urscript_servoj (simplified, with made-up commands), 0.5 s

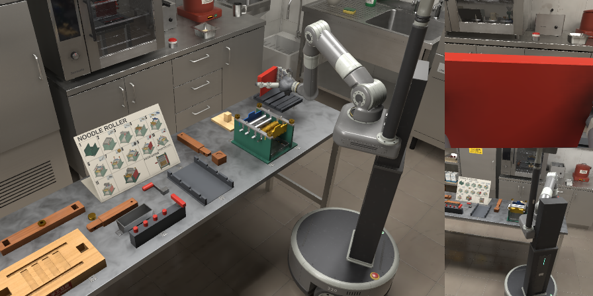R joints 31 59 -15 114 124 104 -108, 639 -389 982, 96 -27 -3, -27 -96 -2, 152, tips 0 -102 170, 30 98 174, 0 97 174, -30 97 174. Torso joints 816. Base. Camera 1 1775 2115, 32 -74 -59, -92 -40 1
servoj([0.5484, 1.0334, -0.2546, 1.9943, 2.1673, 1.8204, -1.8763])
rq_move(0)
set_thumb([0.000, -0.102, 0.170])
set_index([0.030, 0.098, 0.174])
set_middle([0.000, 0.097, 0.174])
set_ring([-0.030, 0.097, 0.174])
set_torso([0.816])
set_base([0.000, 0.000, 0.0000])

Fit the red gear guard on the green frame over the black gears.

servoj([0.6345, 1.0333, -0.2885, 2.0728, 1.5530, 2.1230, -2.0594])
set_thumb([0.000, -0.085, 0.177])
set_index([0.030, 0.087, 0.178])
set_middle([0.000, 0.087, 0.178])
set_ring([-0.030, 0.088, 0.178])
set_base([0.000, 0.000, 0.0002])
